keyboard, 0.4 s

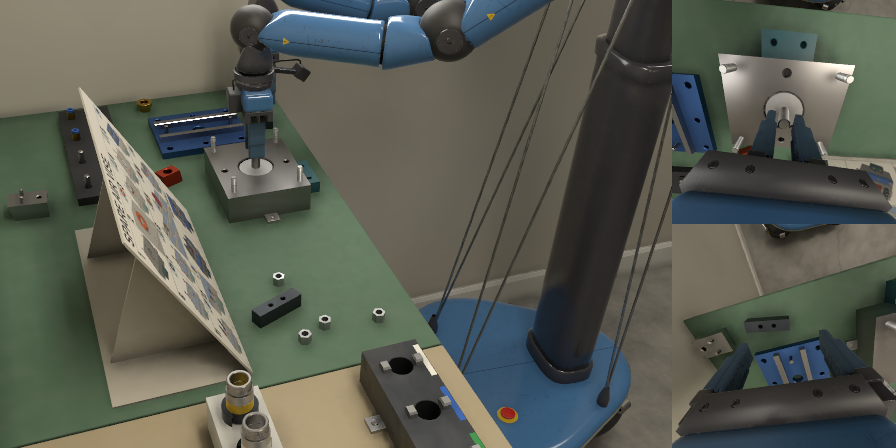R -118 760 1551, 0 100 0, 27 0 -96, 94. L -114 758 1307, 0 100 0, 25 0 -97, 24. Base. Camera 1711, 2 58 82, 100 -4 0

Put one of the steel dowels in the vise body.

L> d35 r47 s35 x1
